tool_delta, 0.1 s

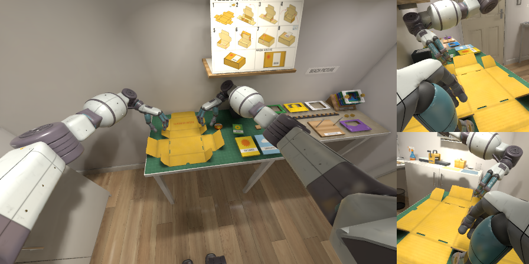R 56 606 605, -11 89 -45, -97 -20 -15, 38, tips 22 29 153, 30 87 155, 6 87 154. L -243 610 562, 25 88 -40, -97 21 -13, 38, tips 21 -29 153, 29 -87 155, 6 -87 155. Base. Head -9 49. Camera 686, 0 75 66, 100 0 0

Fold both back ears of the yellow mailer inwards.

R493504514498500499500t500500500i500501500m500500500 L493496514502499501501t500500500i500500500m500500500 B500500500 E500500
